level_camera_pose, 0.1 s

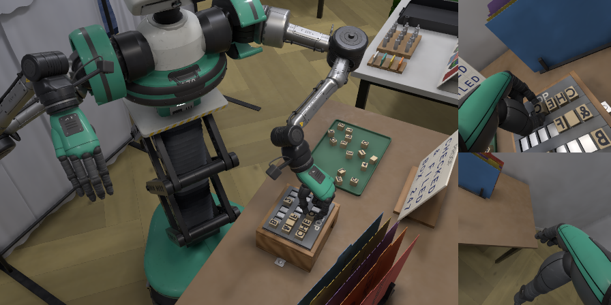R -291 589 561, 0 100 -1, 48 -1 -88, 96, tips 15 -12 123, 21 106 124, 4 106 125, -13 107 122, -28 104 102. L 171 848 638, -8 100 -5, -85 -4 53, 7, tips 16 -31 124, 16 -61 125, 7 -45 63, -10 -42 56, -22 -42 51. Base. Camera 954, -3 70 72, 100 5 0
R427647390500600499548499412096t500500500i500500500m500500500r500500500l500500500 L543712409492600495415496553007t500500500i500500500m500500500r500500500l500500500 B500500500

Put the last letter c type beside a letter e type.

L542713409501600498415502553000t500487496i501512496l501501500
